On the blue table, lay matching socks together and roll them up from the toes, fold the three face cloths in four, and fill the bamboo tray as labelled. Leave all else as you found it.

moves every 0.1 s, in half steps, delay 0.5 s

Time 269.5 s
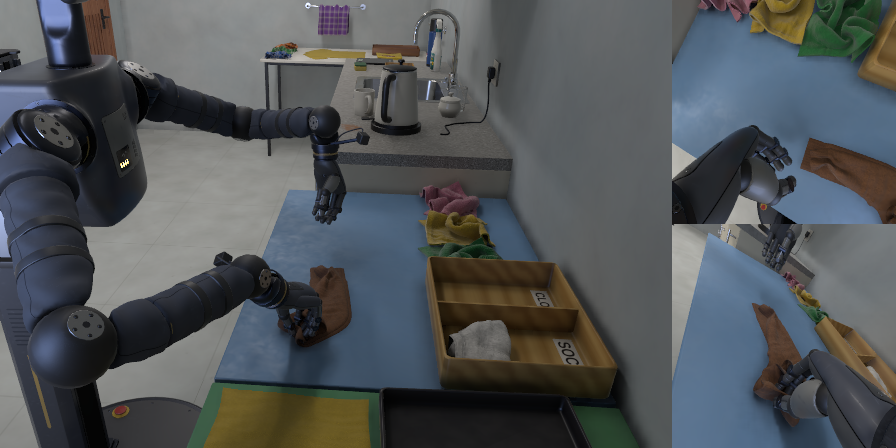C527 R487667470504599512568488573004t515538626i522557627m504557625r487548622l473549609e429608379 L500641543472574439456433440014t515468624i521439625m504438625r488438621l472436609e444605610

Rt502521492
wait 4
R500496500496500505500
R500490500489500510500
R504482503482500514500
R505474506477498516500
R507470510478498518500r500499500
R507472510478498518500
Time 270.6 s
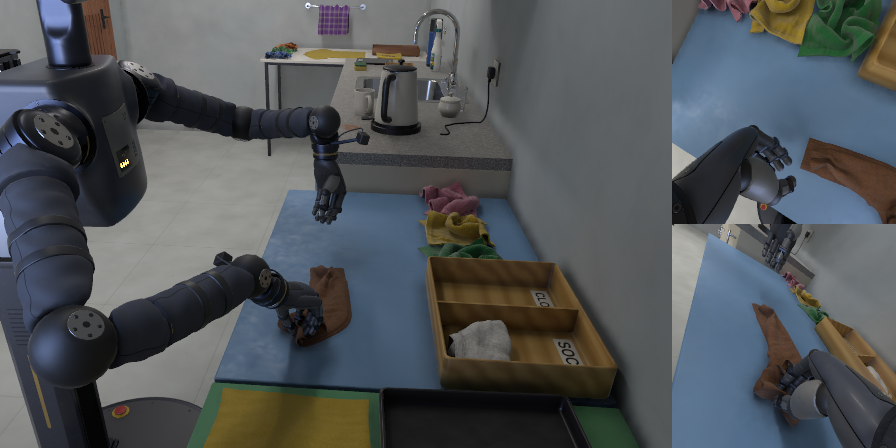C527 R487667470504599512568489573001t514540625i521557626m503556626r487549621l473551609e430608379 L500641543472574439456433440014t515468624i521439625m504438625r488438621l472436609e444605610

R508476512477496516500
R509478513477496516500
R509478513476496519500
R510480515476496519500
R511484517477496516500
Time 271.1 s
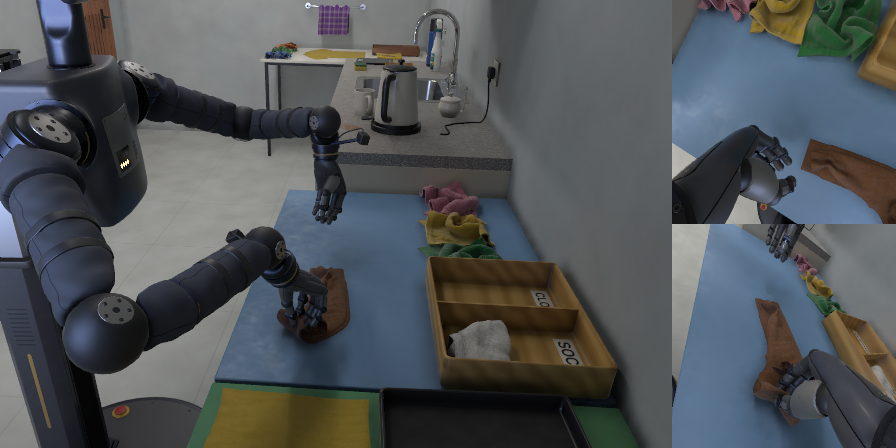C527 R488661471488599492567514573001t515540625i521557626m503556626r487549622l473551609e441605386 L500641543472574439456433440014t515468624i521439625m504438625r488438621l472436609e444605610

R510486515477496516500
R510488515478496518500
R511492517478496518500
R511494517477496516500
R511496517477496516500
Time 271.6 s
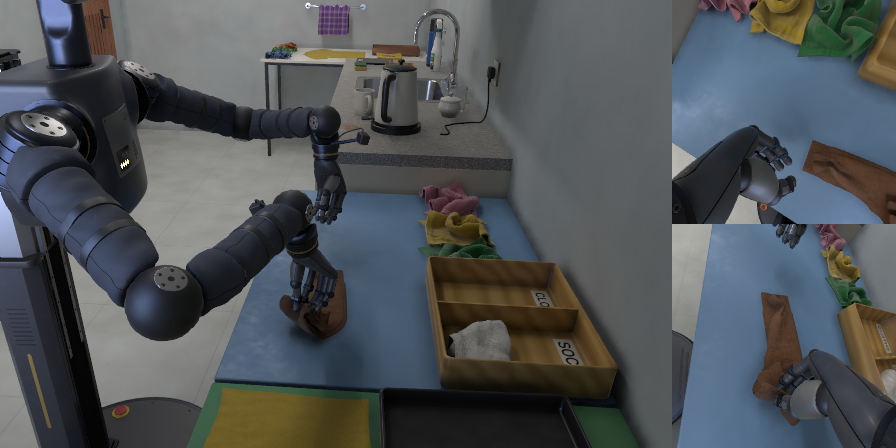C527 R490655474473591470559541569001t515540625i521557626m503555626r487549621l473551609e455602399 L500641543472574439456433440014t515468624i521439625m504438625r488438621l472436609e444605610

R511496517478496518500
R512498519478496518500
R512498519477496516500
R512498519479496515500
R509500513482498514500e516484557
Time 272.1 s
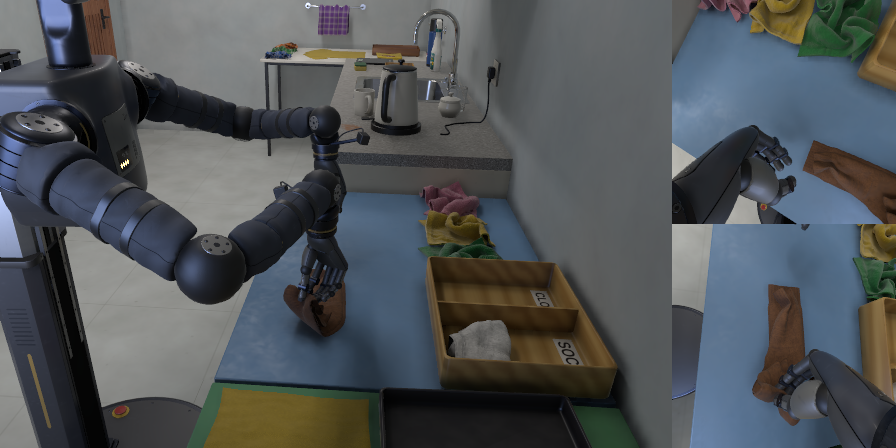C527 R492652478460577450548564560000t515541625i521557626m503555626r487549621l473551609e466599415 L500641543472574439456433440014t515468624i521439625m504438625r488438621l472436609e444605610

R507502510487498509500e510484542
Re506488521
R501500502
R500498500500500500500
hold
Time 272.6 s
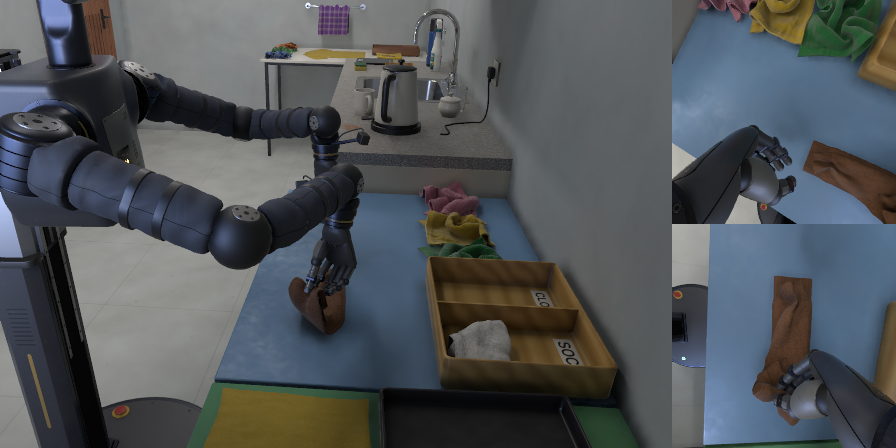C527 R495651482451558435535581547000t515541625i521557626m503555626r487549621l473551609e471596433 L500641543472574439456433440014t515468624i521439625m504438625r488438621l472436609e444605610

hold
hold
hold
R497502499
hold
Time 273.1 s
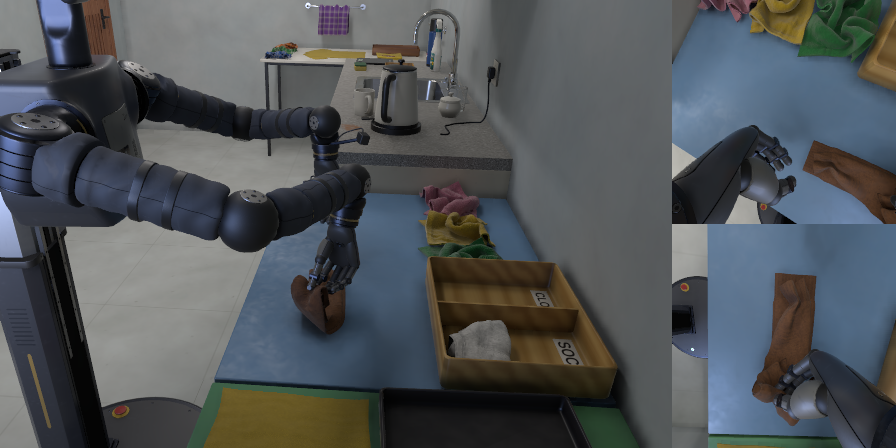C527 R496651482450555433533583544000t515541625i521557626m503555626r487549621l473551609e472594436 L500641543472574439456433440014t515468624i521439625m504438625r488438621l472436609e444605610

R499500498
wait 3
R503502505500498500500 L499500503
R506504512498496501500
R510508520498494501500 L499500507
R514510522498494501500 L498500510
R516512523498492501500 L499500512
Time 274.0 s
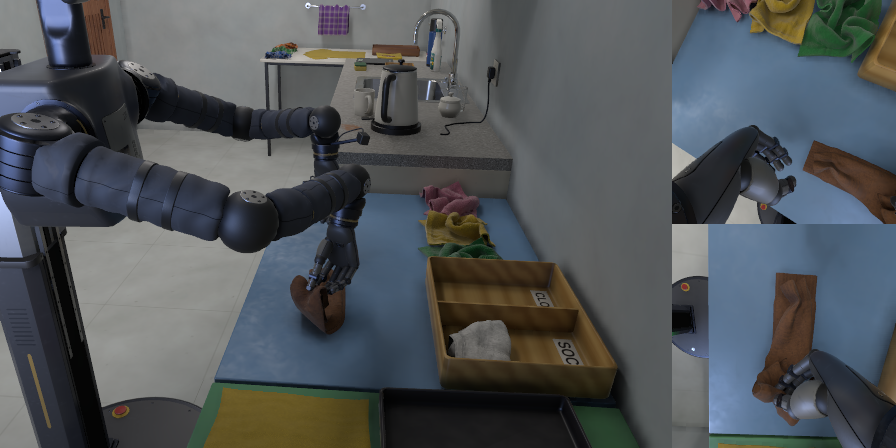C527 R495651482451555433533583544000t515541625i521557626m503555626r487549621l473551609e472594436 L500641543472574439456433440014t515468624i521439625m504438625r488438621l472436609e444605610

R515514521498492501500 L497500513
R514514522498492501500 L497500513
R513516520500492500500 L497500513
R513518520502494499500 L497500515
R512518519502496499500 L497498517
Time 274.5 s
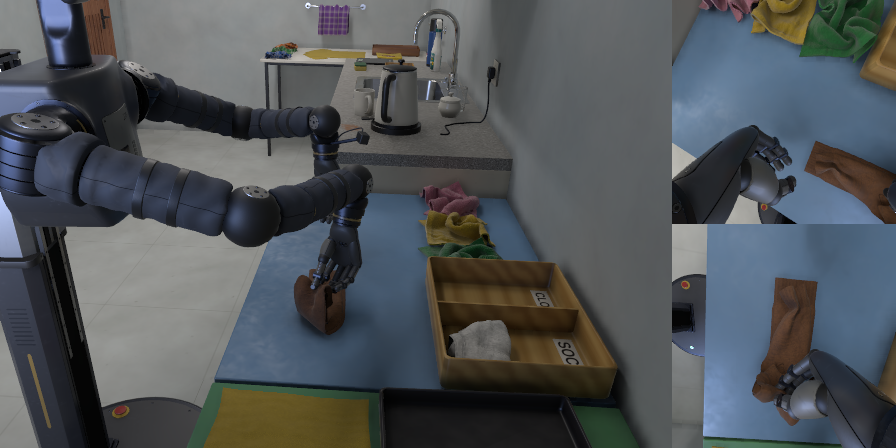C527 R499654487454554430530584545000t515541625i521557626m503555626r487549621l473551609e472594445 L500641545472574439456433440014t515468624i521439625m504438625r488438621l472436609e443604611

R512520519502496499500 L497498517
R512520519502494499500 L497500517
R512520519504494498500 L497500517
R512518519505496497500 L497500517
R510514515505498497500 L497500513
